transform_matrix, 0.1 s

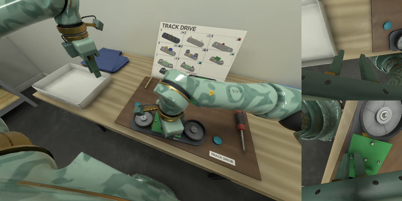R 338 35 61, 1 0 -100, 82 57 1, 12. L 408 352 191, 0 0 -100, -39 -92 0, 35. Base. Camera 176 28 425, 59 23 -78, 36 -93 0
right matrix: -0.569 0.822 0.006 0.338 0.822 0.569 0.004 0.035 0.000 0.007 -1.000 0.061; gripper: 0.012
left matrix: 0.922 -0.386 -0.002 0.408 -0.386 -0.922 0.002 0.352 -0.002 -0.001 -1.000 0.191; gripper: 0.035
base: 0.000 0.000 0.000

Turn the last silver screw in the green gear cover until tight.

right matrix: -0.908 0.420 0.003 0.338 0.420 0.908 0.007 0.035 0.000 0.007 -1.000 0.061
left matrix: 0.922 -0.386 -0.002 0.408 -0.386 -0.922 0.002 0.351 -0.002 -0.001 -1.000 0.191
